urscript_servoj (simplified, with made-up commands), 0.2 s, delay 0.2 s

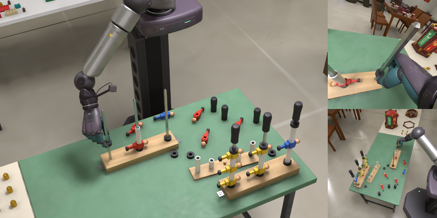R joints 35 69 -31 77 -81 -48 95, 509 -424 129, 15 27 -95, 87 -50 0, 14, tips 15 26 124, 15 66 125, 7 45 64, -10 43 56, -22 42 51. Torso joints 805. Base. Camera 1781 -709 1464, -68 28 -68, 41 91 -4
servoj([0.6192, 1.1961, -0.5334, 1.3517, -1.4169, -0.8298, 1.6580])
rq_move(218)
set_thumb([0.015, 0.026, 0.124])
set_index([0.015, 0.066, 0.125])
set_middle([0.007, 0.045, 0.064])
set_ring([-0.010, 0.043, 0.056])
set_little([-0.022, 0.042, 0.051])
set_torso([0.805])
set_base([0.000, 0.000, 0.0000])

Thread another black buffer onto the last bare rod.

servoj([0.6632, 1.3703, -0.4705, 1.2525, -1.2984, -0.7831, 1.5369])
rq_move(254)
set_thumb([0.016, 0.034, 0.122])
set_index([0.016, 0.058, 0.123])
set_middle([0.007, 0.045, 0.063])
set_ring([-0.010, 0.042, 0.057])
set_little([-0.021, 0.042, 0.051])
